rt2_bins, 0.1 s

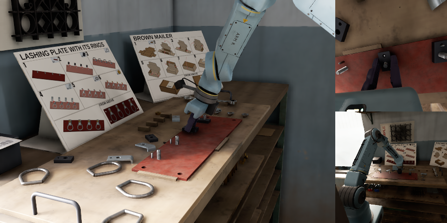R 638 -168 858, 41 0 -91, 0 -100 0, 24. Base. Camera 256 816 1187, 41 -87 -26, -91 -42 -2

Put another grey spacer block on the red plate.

0 128 128 127 128 128 128 255 128 128 128
